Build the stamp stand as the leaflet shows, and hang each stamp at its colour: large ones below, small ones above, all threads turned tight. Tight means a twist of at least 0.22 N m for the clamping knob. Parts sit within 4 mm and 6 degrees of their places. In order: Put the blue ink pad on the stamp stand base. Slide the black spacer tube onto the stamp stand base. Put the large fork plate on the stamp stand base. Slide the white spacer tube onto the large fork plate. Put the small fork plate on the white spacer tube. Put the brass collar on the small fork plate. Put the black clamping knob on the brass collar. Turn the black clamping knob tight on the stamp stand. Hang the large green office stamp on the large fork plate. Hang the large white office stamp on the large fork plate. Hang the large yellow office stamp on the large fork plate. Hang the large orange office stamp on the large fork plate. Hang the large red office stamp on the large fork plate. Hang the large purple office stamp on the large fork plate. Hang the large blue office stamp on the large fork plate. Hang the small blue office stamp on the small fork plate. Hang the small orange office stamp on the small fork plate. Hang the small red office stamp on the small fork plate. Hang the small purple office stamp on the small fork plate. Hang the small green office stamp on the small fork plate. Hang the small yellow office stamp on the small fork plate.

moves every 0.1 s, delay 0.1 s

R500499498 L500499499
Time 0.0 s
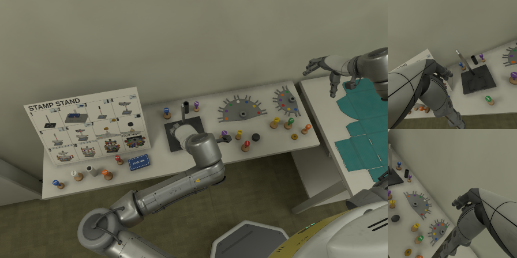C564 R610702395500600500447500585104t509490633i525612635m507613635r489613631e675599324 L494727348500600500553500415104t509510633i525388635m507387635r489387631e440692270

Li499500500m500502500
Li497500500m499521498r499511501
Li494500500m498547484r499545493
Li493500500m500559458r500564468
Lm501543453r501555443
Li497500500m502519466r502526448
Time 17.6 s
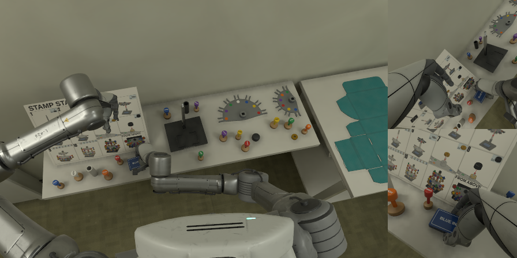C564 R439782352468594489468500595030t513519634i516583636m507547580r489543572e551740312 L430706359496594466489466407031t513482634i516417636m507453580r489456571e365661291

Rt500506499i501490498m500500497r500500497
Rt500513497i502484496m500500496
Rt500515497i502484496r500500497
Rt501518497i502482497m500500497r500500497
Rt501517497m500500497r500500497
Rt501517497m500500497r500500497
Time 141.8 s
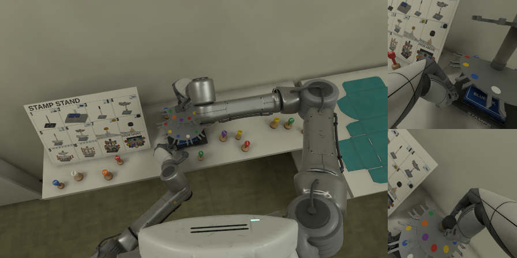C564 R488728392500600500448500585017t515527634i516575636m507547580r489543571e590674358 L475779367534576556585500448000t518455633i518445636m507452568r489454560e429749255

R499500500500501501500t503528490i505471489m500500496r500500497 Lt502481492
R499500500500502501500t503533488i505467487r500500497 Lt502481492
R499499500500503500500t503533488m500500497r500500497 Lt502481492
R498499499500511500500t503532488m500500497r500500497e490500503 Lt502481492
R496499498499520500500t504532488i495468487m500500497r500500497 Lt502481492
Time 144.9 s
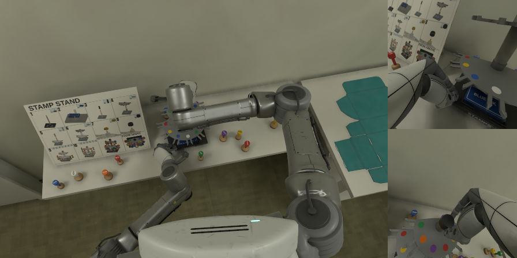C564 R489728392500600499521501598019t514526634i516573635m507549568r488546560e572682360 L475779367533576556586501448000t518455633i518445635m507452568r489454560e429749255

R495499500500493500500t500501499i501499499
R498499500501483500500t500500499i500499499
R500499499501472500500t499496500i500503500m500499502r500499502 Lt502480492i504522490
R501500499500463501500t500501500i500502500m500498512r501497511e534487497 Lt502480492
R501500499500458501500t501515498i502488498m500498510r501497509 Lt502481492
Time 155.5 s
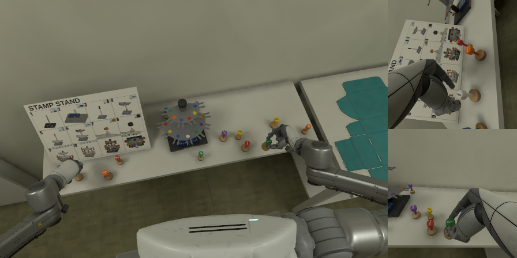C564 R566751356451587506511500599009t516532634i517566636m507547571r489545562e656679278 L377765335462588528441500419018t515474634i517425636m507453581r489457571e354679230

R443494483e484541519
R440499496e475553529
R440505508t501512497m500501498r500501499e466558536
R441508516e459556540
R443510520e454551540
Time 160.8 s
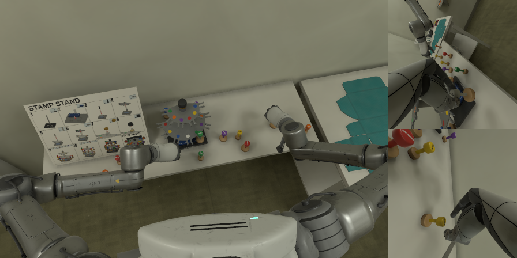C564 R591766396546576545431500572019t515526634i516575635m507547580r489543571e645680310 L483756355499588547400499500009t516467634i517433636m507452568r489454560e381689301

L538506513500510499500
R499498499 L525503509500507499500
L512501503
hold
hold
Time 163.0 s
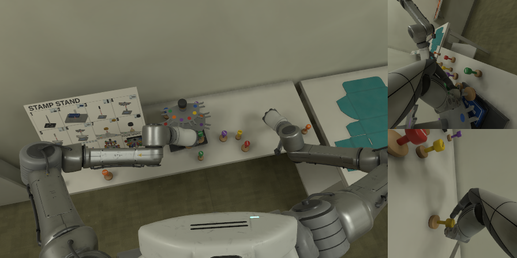C564 R590772395546577545431500572010t516532634i516571635m507547580r489543571e643685310 L493760368505588547401500510012t515469634i517431636m507452568r489454560e392684314

R500497499t500503500 L500498497t500503500i500497500
R500488500t500499500i500501500 L499493490t499505500i500494500m500501503r500501503
R499477499t500504499i500496499m500500499r500500499 L496488482t500501500i500498500m500501505r500502505
R495462497500498500500t500509498i501491498m500500497r500500497 L486487477501496500500t500502500i500497500m500502508r500503507
R488454493500496500500t501512497i502488497e506467505 L476491476503491500500t500502500i500498500m499501508r500502507
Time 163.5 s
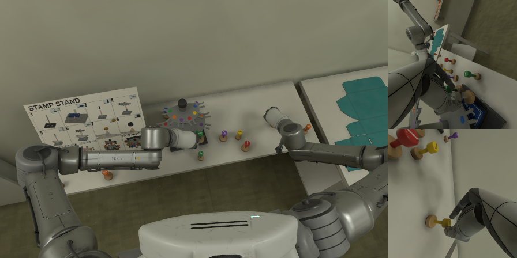C564 R589764395546577545430500571005t516536634i517567635m507547579r489543570e645679310 L491756362504588547400500509016t515472634i517427636m507453573r489456565e388684310

R472458486500494500500t501510497i502491497m500500496r500500497 L461499477505484501500t500502500m499500506r500501506
R458471480500493499500t499496502i499504502m500500503r500500502 L450505480506479501500t500501500i499499499
R467486484t499496503i499504503r500500503 L462505487505484500500m500499502
R486496493500498500500 L484502495503493500500
Rt500503500i500497500
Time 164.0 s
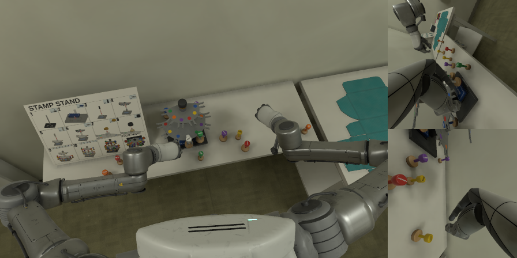C564 R576751389542576549424500565001t517538635i517564636m507547580r489543571e645674313 L474756354492585553401500485019t514474634i516425635m507453579r489457571e376697289

R502501500t501506500i500495500 Lm500500501r500500501
Rt501506500i500495500 L500500499
Ri501496500
Rt501503500i501495500
Rt501504499i501496499m500500499 L499499499
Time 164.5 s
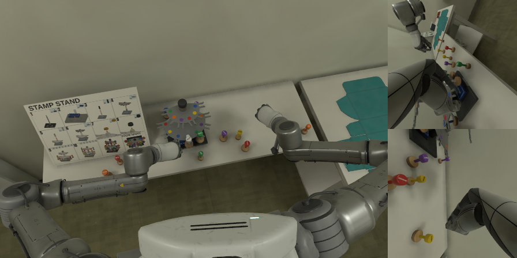C564 R576751389542576549424500565000t517544635i518559636m507547580r489543571e645674312 L474757355491584553401499485019t514474634i516425635m507453580r489457572e376698289

R505504502500501500500t500501499i500499499 L493500497501497500500
R512512505500502500500t499492499i499510500 L484501494502493500500
R520521509500504500500t497484500i498517501m500500501 L470504489504487501500
R526527513500506500500t497482500i498516500 L458505486505482502500
R525526512500506500500 L449508484506478502500
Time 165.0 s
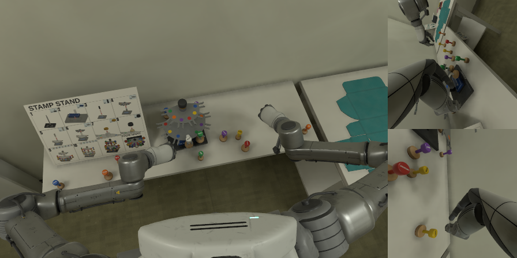C564 R584760393544577546428500569012t515532635i516572636m507547580r489543571e645677311 L463758351481582554405499469019t515474634i516425635m507453580r489457572e372703277

R520520509500504500500i500503499 L446508483507476503500
R512512505 L444509482507475504500e493516448
R504504502501501500500 L444508483507475505500
L443509484506475505500
L443509484506475505500
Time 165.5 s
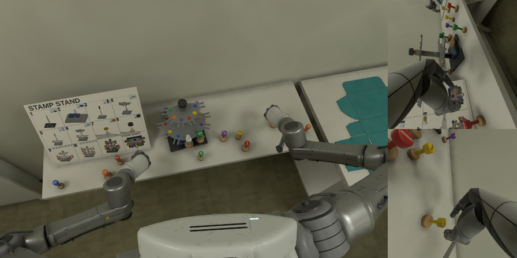C564 R590766396546577545431500572019t514526634i517575635m507547581r489543571e644681310 L434762343455575548426500432019t515474634i516425635m507453580r489457572e369711251

L445508484505476506500e501507468
L449508485505477506500e501506476
L459506489504481505500
R500499499 L471504492503487504500
L483502495501493503500
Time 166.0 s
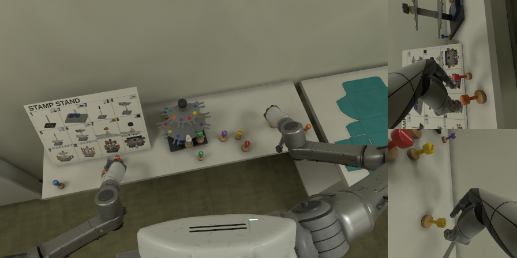C564 R590765396546577545431500572019t514526634i517575635m507547581r489543571e645681310 L411765337436568535453501412019t515474634i516425635m507453580r489457572e369713239

hold
hold
hold
R500506499
R501512500499500499500t501503500i500498500
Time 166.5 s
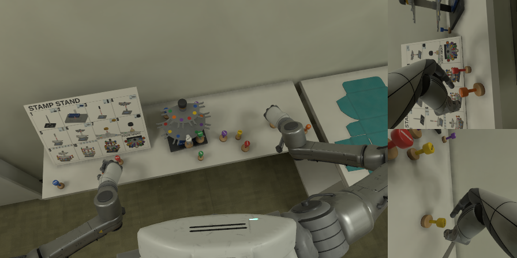C564 R590767396546577545431500572019t514526634i517575635m507547581r489543571e644682310 L409766336434567533456500410019t515474634i516425635m507453580r489457572e369713238

R501515499t501506500i500495500
R500513499
R500508498t501505500i500495500e497505502
Rt501504500i500495500
Rt501504500i500495500
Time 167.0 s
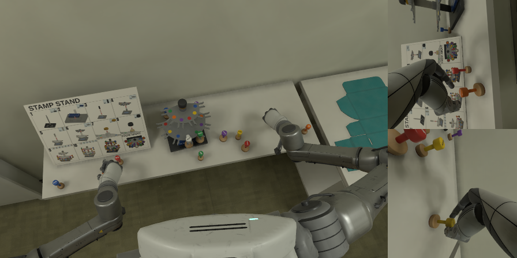C564 R590772396547576544431501572010t515532634i517570636m507547581r489543571e643685311 L409766336434567533456500410019t515474634i516425635m507453580r489457572e369713238

Rt500502499i500497499m500500499
Rt501507498i501493498m500500498r500500498
R500497499t501511496i502489496m500500496r500500497
R500489500t501512497r500500497
R499477499501499500500t501513497i502488497m500500496r500500497
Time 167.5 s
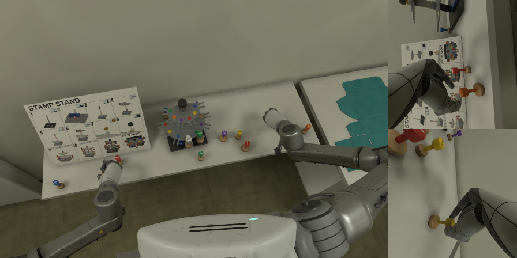C564 R590770396547577544431501572008t516533634i517568635m507547577r489544569e643684311 L409766336434567533456500410019t515474634i516425635m507453580r489457572e369713238

R495462497501498500500t501512497m500500497r500500497 L499499499
R488454494500496500500t501512497m500500497r500500497
R472459487500494500500t501512497i501488496m500500497r500500497
R457472479500493500500t501512497m500500497r500501497e497491510
R447485474500492500500t501512497m500500497r500501497
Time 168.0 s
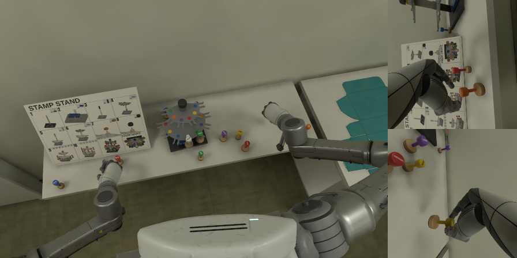C564 R580753391543576548425500566008t516533634i517567635m507547573r489544564e645673312 L409766336434567533456500410019t515474634i516425635m507453580r489457572e369713238

R444493473500492500500t501512496m500500497r500501497
R443497472499492500500t501512497m500500497
R443497472500492500500t501512497m500501497r500501498
R444498472500492500500t501512497e475530520
R443498472500492500500t501513497m500501499r500502499e472531521
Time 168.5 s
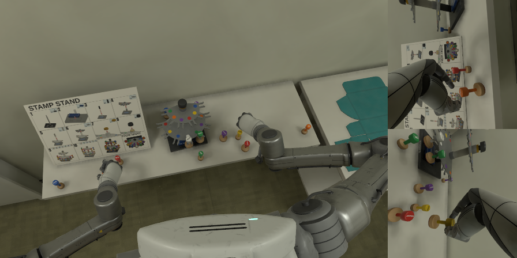C564 R551751378536576554416501555009t516533634i517567635m507548568r489545561e637686320 L409766336434567533456500410019t515474634i516425635m507453580r489457572e369713238

R443497472500492500500t501513497e467531522
R443497472499492500500t501512497e464533521
R444497472499492500500t501512496e460532520
R444498472500492500500t501512496e456531520
R443497472500492501500t501512496e453530518
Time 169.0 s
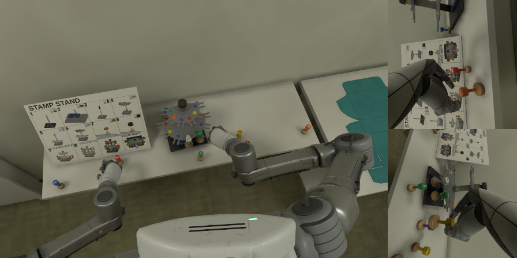C564 R522750364528577558409501542009t516533634i517568635m507548568r489547560e617703330 L409766336434567533456500410019t515474634i516425635m507453580r489457572e369713238

R443498473500492501500t501512497e449528517
R443499475500491500500t501512497e447524515
R442501479500491500500t501512497e445521514
R441504484499492500500t501512497e445517512
R441507490499492501500t501512497e446512511
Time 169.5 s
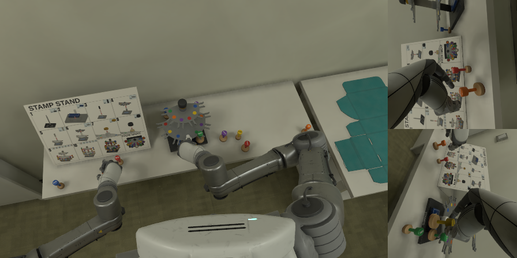C564 R488750352519577561404501528009t516533634i517567635m507548568r489547560e590715338 L409766336434567533456500410019t515474634i516425635m507453580r489457572e369713238

R441509500500491501500t501512497e451505511
R445512510500490501500t501513497e459499511
R456514525500491501500t501513497e473491512
R469514536499491501500t501512497
R483511535499493501500t501512496
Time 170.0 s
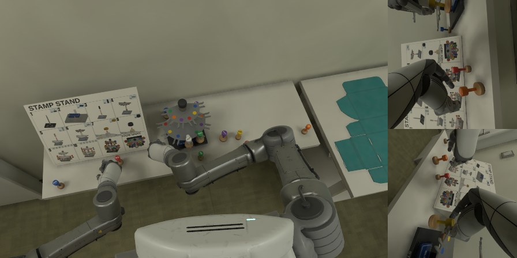C564 R465757361511577563401502515009t516533634i517568635m507548568r489547560e571714344 L408766336434567533456500410019t515474634i516425635m507453580r489457572e369713238

R493507526500495502500t501512496
R500503514500498502500t501512496
R502500505t500512497
Rt500512497
Rt500512497
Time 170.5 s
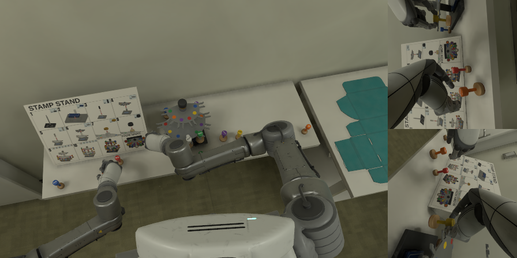C564 R463759368507577563401501511009t516533634i517567635m507548568r489547560e571712345 L409766336434567533456500410019t515474634i516425635m507453580r489457572e369713238

Rt500513497
Rt500513497
R503500500t500513497
Rt500512496
Rt500512496
R502499499t500512496
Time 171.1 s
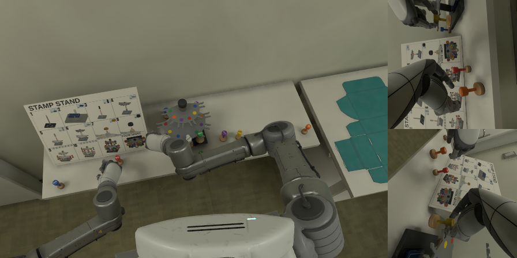C564 R464759368507577563401500510009t516533634i517568635m507548568r489547560e571712345 L409766336434567533456500410019t515474634i516425635m507453580r489457572e369713238

Rt500512497
Rt500512497
R503498502t500512497 L502502499
R507496506t500513497 L503508499501499501500
R512496509t500513497 L503513499t501497500i500502500
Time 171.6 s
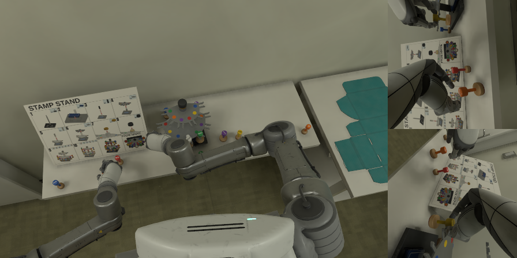C564 R465759369507577563401500511009t516533634i517567635m507548568r489547560e573712345 L409767336433567533456500410019t515474634i516425635m507453580r489457572e370714238

R514498511t500513497 L502514499t501495500i500504500
R513501510t500507498i501494498 L501510499t501495500
R510504508t500501500i500499500 L501505499t501496500i500504500
R506505504t500499500i500501500 Lt501496500i500504500
Lt501496500i500504500
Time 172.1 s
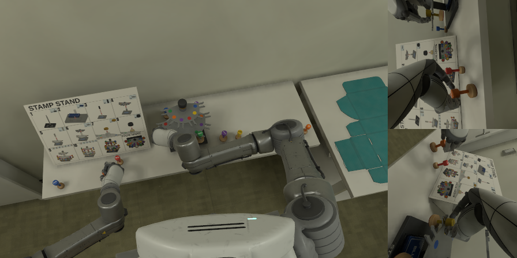C564 R470760374507577563401500510011t515532635i516569636m507548568r489547560e578710345 L409772336433567533456500410010t516468634i516430635m507453580r489457572e372716237

R502500500t500499500 Lt501496500i500504500
Rt500499500i500501500 Lt500499499i500502499
R501497496t499496500i500504500 L502495500t500494498i501506498m500500499r500499498
R500491488e497497503 L505485500t501490497i502511497m500500496r500500497
R502486480499501500500t500498500i500501500m500500502r500499502 L516478503500501500500t501488497r500500497
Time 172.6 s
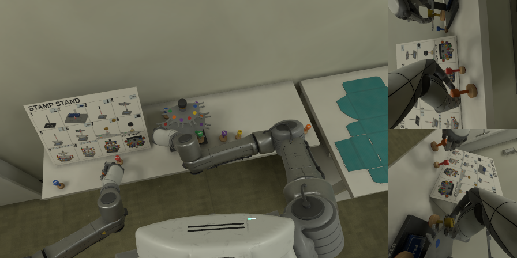C564 R470758371507577563401500511016t515528635i516573635m507548568r489547560e578710345 L410768336433567533456500410008t516466634i517432635m507453578r489457569e371716238

R510483476495503501500t500497500i500502500m500499506r500498505 L535477506500503500500t501489497i501510497r500500497e509510522
R522483476488506503500m500498508r500497507 L551478509500504500500t501488497i501510497m500500497r500500497e519519531
R538483478481510505500i500502500m500498506r500498507 L559479511500505500500t501489497i501511497m500500497r500500497e527524536
R549485480476513506500m500498504r500499506 L561479512499505501500t501489497m500500497r500500497e532526538
R554487482473514507500m499500502 L561479512500505501500t501489497m500500497r500499497e536525540
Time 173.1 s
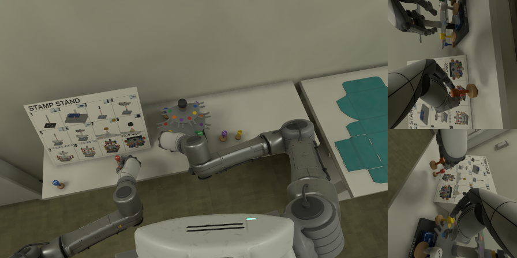C564 R486751359508592538403498526018t514526635i516575636m507545576r489544570e591707343 L436758342436567538449500414008t516466634i517432635m507453573r489457565e381725252

R554490487473514508500m499500502 L561479511500505500500t501489497m500500497r500499497e539522541
R555496496474514509500m500501502r500500501 L561480511500506500500t501489497m500500497r500499497e542519541
R556503505474514510500 L560479511500506500500t501489497m500500497e545516541
R558509513474514511500m500501502 L560480511500505500500t501489497m500499497r500499498e547512540
R559512518475514513500 L560480511500505499500t501489497e549508539
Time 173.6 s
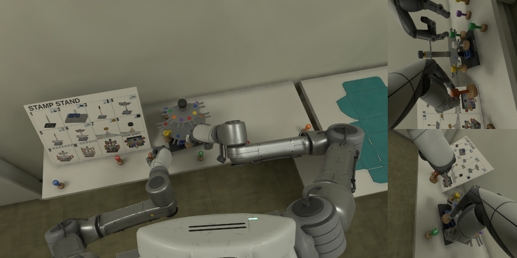C564 R510751357497600497411499546019t514526635i517575636m507546579r489544571e621695332 L464749347439566543442500418008t516466634i517432635m507452569r489455561e403735273

R559513520476515514500m500501502 L560480511500506499500t501489497r500498499e550504538
R556513519479514515500 L556481510500505500500t501489497e548502534
R549511517482512514500 L548482509500505500500t501489497e542499528
R544511515485511513500e515469493 L542484507500504499500t501489497e537496523
R542510514486511512500e511485491 L539486507500504499500t501489497e535495521
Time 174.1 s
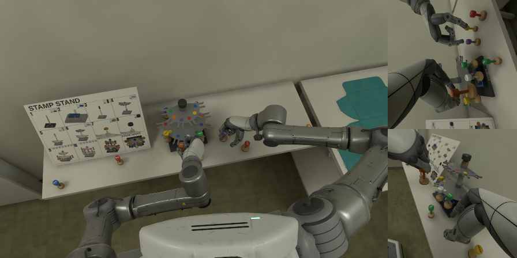C564 R536758366470589466424499565019t514526635i517575636m507547580r489544571e638676323 L492740353443567548436500424008t516466634i517432635m507452568r489453560e427735289

R542511513486511512500e510508482 L541486507500504499500t501489497e536494520
R541511512486510513500e509527475 L542485507500504500500t501489497e537492520
R544512511486510515500e505536474 L547485511500505500500t501489497
R548513512485511517500e500539476 L552487517501506500500t501489497e539483525
R542511510487510516500e497534483 L550496527501507499500t501489497e526468537
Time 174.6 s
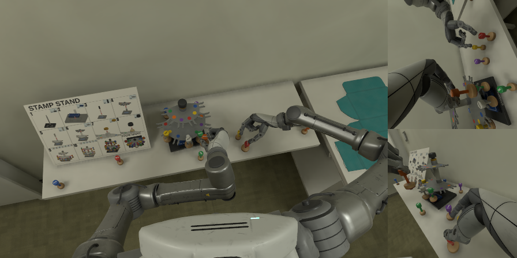C564 R560764373439565455440499580019t514526635i517575636m507547580r489544571e642687311 L518733361447566553429499429008t516466634i517432635m507452568r489453560e446730300

R531509507490507512500e494525490 L541507538500507499500t501489497e512459543
R515505503494504507500 L525519547500507499500t501489497e501459539
R504501501 L513527551500507498500t501489497e498472525
L504532553500506498500t501489497e499484513
R499498498 L501535552500506498500t501489497e503487510
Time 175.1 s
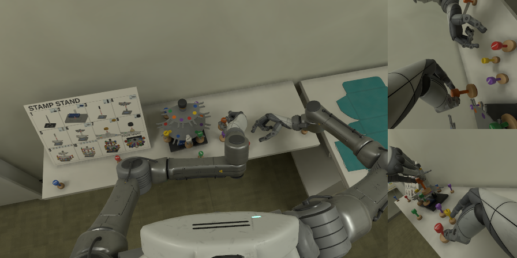C564 R566765375431556454444500583019t514526635i517575636m507547580r489544571e641694308 L529745386452566557423499436008t516466634i517432635m507452568r489453560e450714315

L494535547500507499500t501489497e496483513
L483533539500507498500t500489497e488488510
L475525525500506498500t500489497e480497503
L473516509t500489497e476503498
L481507499501503499500t500489497e482503498
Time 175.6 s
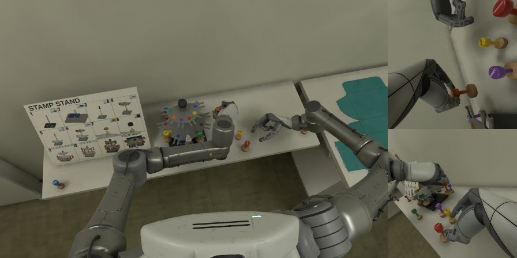C564 R566766375431556454444500583019t514526635i517575636m507547580r489544571e641693308 L522758400457567561418499443008t516466634i517432635m507452568r489453560e445710318

L491502497t500489497
Lt500489497
Lt500489497
Lt500489497
Lt500489497
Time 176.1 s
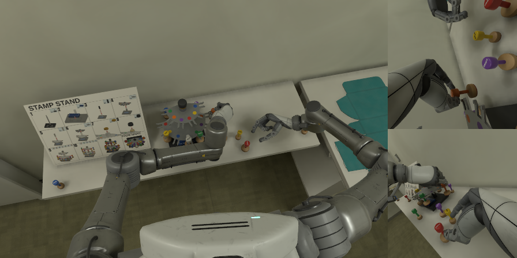C564 R566766375431556454444500583019t514526635i517575636m507547580r489544571e641694308 L520759400458566562417500444008t516466634i517432635m507452568r489453560e442711318

Lt500489497
R497498498 L498498499t500489497
Lt500489497
Lt500489497
R499499499 Lt500489497
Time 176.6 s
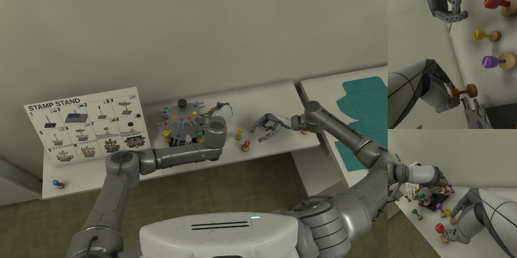C564 R566765375431556454444500583019t514526635i517575636m507547580r489544571e641693308 L520758400458566562417500444008t516466634i517432635m507452568r489453560e442711318

Lt500489497
Lt500489497
R495501496 Lt500489497
R488506491 Lt500489497
R484509488 L496498496t500489497
R483510487t501502500 L491497493t500489497
R483509488t501505500i500496500 L486497491t500489497
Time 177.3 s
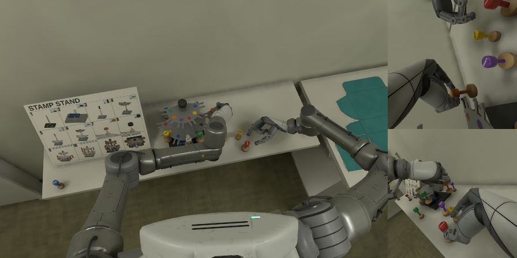C564 R560769371431556454444500583019t514526635i517575636m507547580r489544571e640696307 L519758399458566562417500444008t516466634i517432635m507452568r489453560e440711318

R484508489t501506500i500495500 L482499493t500490497
R489506493t501506500i500495500 L484502495t500495499i501505499
R495502496t501505500i500494500 L488505497t500501500i500499500
Rt501505500i500494500 L494504498
Rt500502499i500498499 L497502498t500501500
